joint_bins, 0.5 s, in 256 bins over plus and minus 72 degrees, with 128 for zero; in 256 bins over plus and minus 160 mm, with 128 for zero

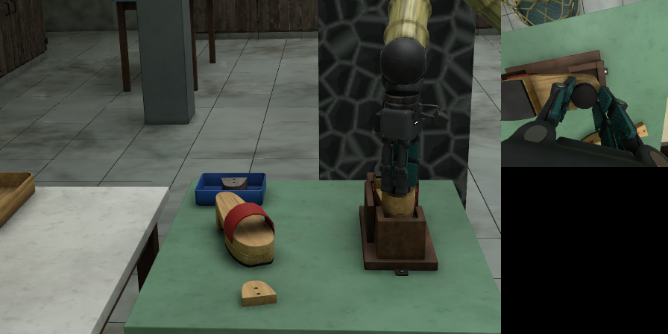R joints 135 8 60 104 -48 -65 109, 600 156 166, 0 -1 -100, 57 82 -1, 41. Torso joints 460. Camera 930 1662 704, -3 -95 -31, -100 4 -3

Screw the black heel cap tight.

141 119 113 128 147 140 193 74 129
